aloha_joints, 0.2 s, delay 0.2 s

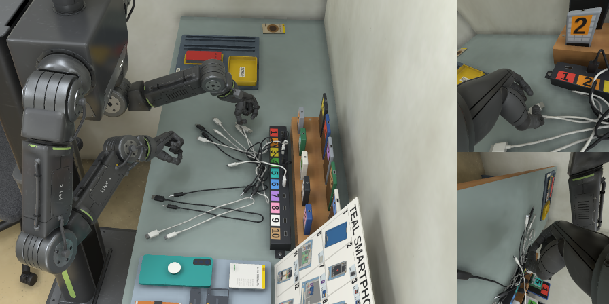R joints -6 39 -66 138 -22 -46 -30, 271 -2 76, 79 5 -61, -7 100 -2, 0, tips 14 33 90, 16 42 91, 5 37 57, -8 35 50, -18 33 46. L joints -10 -8 -1 122 -20 -80 57, 430 199 39, 20 -31 -93, -58 -80 14, 12, tips 14 -22 90, 14 -56 92, 5 -37 62, -9 -33 55, -18 -33 50. Torso joints 794. Base. Camera 492 -991 1109, -7 70 -71, 99 11 0
[-0.168, -0.137, -0.013, 2.132, -0.354, -1.399, 0.993, 0.15, 0.014, -0.022, 0.090, 0.014, -0.056, 0.092, 0.005, -0.037, 0.062, -0.009, -0.033, 0.055, -0.018, -0.033, 0.050, -0.099, 0.683, -1.157, 2.402, -0.381, -0.806, -0.515, 0.00, 0.014, 0.033, 0.090, 0.016, 0.042, 0.091, 0.005, 0.037, 0.057, -0.008, 0.035, 0.050, -0.018, 0.033, 0.046, 0.794, 0.000, 0.000, 0.000]

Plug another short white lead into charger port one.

[-0.194, -0.031, -0.070, 2.045, -0.318, -1.323, 1.129, 0.16, 0.014, -0.022, 0.090, 0.014, -0.057, 0.092, 0.005, -0.036, 0.062, -0.009, -0.033, 0.056, -0.018, -0.033, 0.050, -0.098, 0.684, -1.156, 2.403, -0.381, -0.807, -0.515, 0.00, 0.014, 0.034, 0.089, 0.017, 0.040, 0.090, 0.005, 0.037, 0.056, -0.008, 0.035, 0.050, -0.018, 0.033, 0.046, 0.794, 0.000, 0.000, 0.000]
